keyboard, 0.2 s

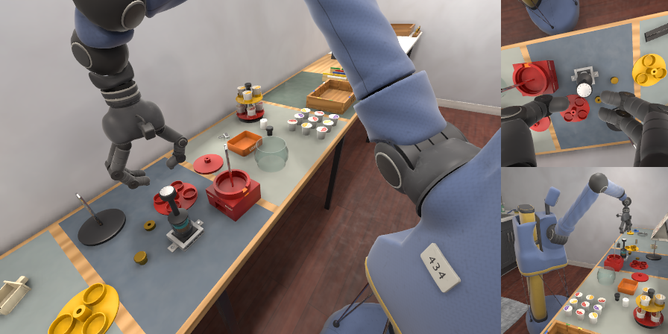R -243 326 401, 0 100 1, -78 1 -63, 46, tips 0 -35 159, 15 33 160, -15 33 160. Base. Camera 579, -5 63 78, 100 8 0

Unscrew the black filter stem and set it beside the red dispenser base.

> a2 f9 s5 e3
